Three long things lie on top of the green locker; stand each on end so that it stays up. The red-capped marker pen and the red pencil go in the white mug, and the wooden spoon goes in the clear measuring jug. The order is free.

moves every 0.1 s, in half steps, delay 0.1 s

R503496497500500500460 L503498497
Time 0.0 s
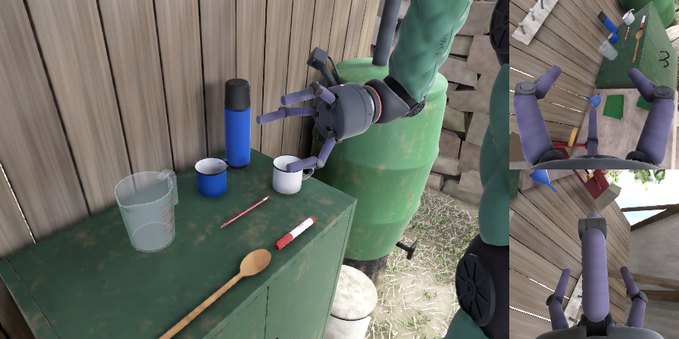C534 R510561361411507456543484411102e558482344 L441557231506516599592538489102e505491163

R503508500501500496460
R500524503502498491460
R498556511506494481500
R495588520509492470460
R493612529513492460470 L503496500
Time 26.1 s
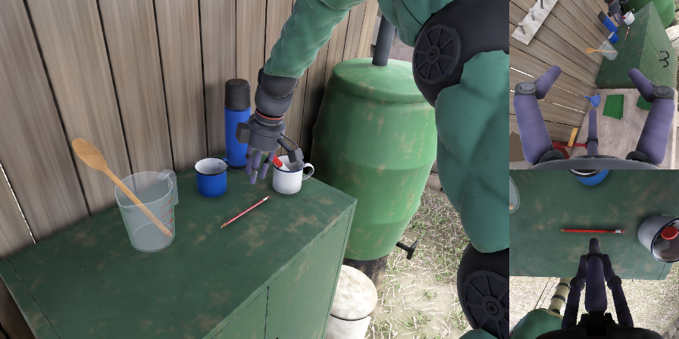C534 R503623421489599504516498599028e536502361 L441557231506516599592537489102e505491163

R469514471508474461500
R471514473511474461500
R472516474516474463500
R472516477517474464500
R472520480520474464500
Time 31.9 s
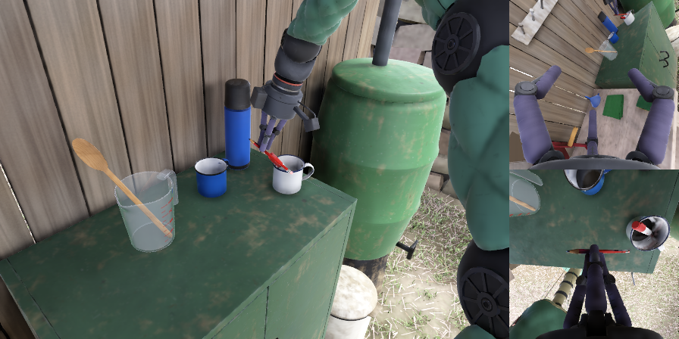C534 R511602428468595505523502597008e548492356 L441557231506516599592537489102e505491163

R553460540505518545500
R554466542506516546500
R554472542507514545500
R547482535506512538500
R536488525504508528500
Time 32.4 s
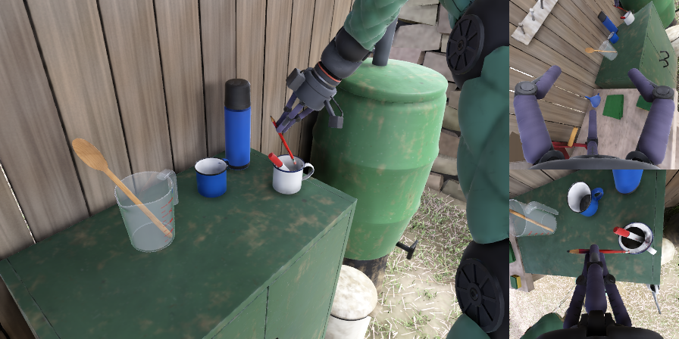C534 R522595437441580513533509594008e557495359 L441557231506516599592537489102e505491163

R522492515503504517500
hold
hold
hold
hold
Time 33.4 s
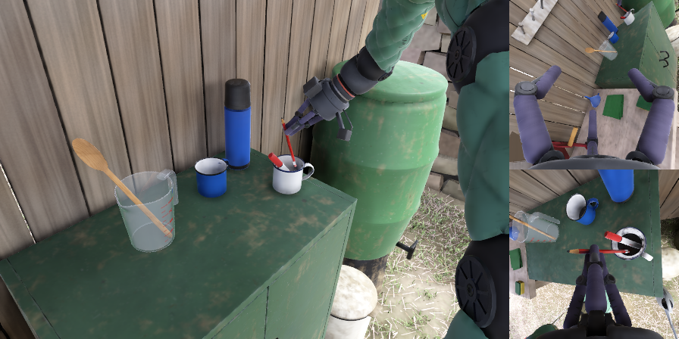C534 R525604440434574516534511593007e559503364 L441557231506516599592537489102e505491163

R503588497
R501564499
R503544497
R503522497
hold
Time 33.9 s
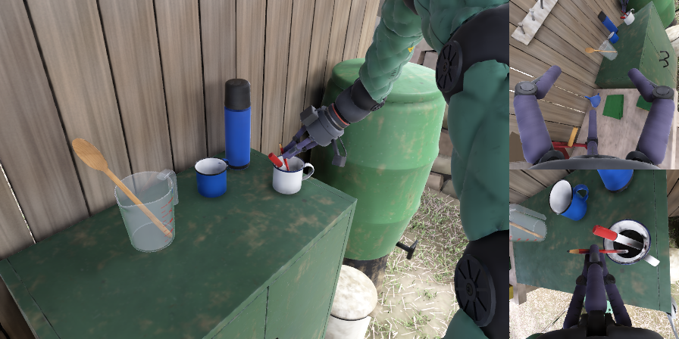C534 R525618440434574516534511593008e560511369 L441557231506516599592537489102e505491163

hold
hold
R501500499500500500538
hold
hold
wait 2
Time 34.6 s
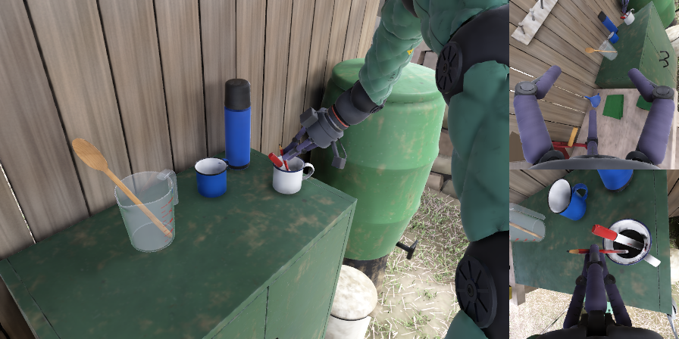C534 R525619440434574516534510593013e560512369 L441557231506516599592537489102e505491163

hold
R503494497
hold
hold
hold
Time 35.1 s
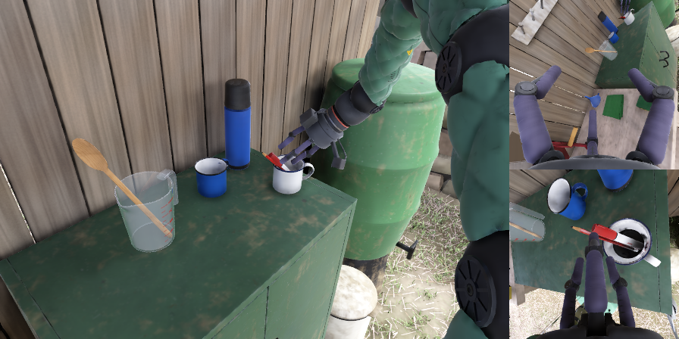C534 R525619440434574516534510593046e560511369 L441557231506516599592537489102e505491163

R515482495
R528464493
R548434487
R563408482
R570392480
R570390480
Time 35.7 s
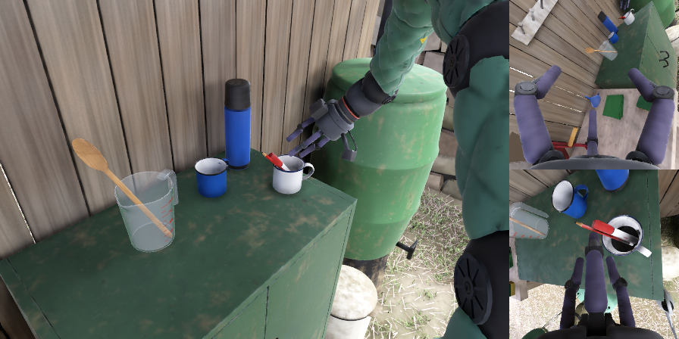C534 R533608438434574517535510593046e563502364 L441557231506516599592537489102e505491163

R557410485
R542434490
R525462493
R513480495
hold
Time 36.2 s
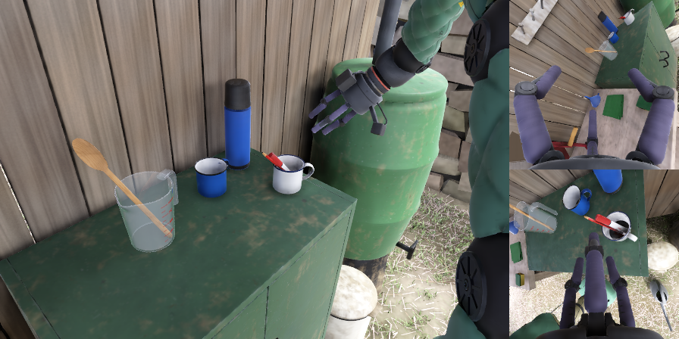C534 R542594436434574516534510593046e565496359 L441557231506516599592537489102e505491163

hold
hold
hold
hold
hold
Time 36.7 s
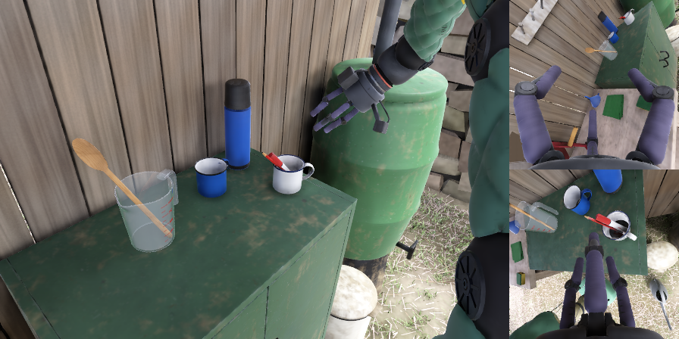C534 R543593436434574516534510593046e565495359 L441557231506516599592537489102e505491163

hold
hold
hold
hold
hold
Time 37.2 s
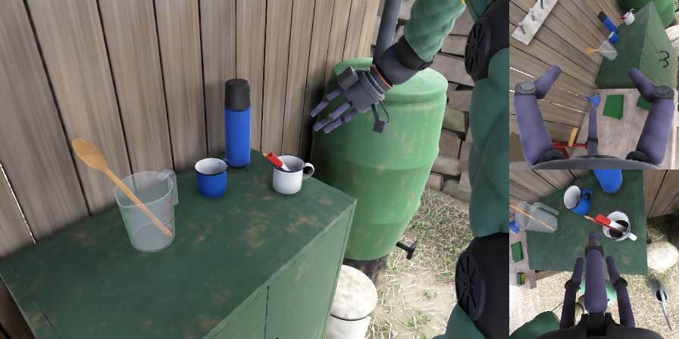C534 R543593436434574516534510593046e565495359 L441557231506516599592537489102e505491163

done
